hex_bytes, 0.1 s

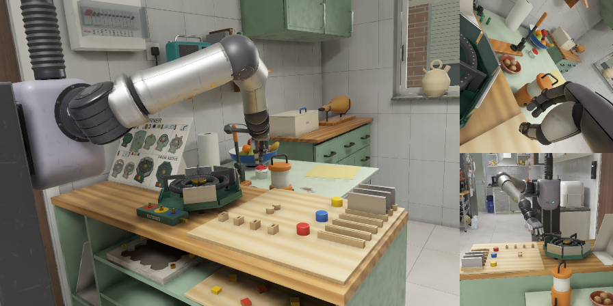R 71 255 1102, -4 99 10, 25 -9 96, 17, tips 13 24 104, 20 54 105, 5 54 106, -8 33 56. Base. Camera 390, -2 20 98, 100 8 0

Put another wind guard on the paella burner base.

6C277C7E07F47DD870C8C800800800800800800800800800800800800800800800
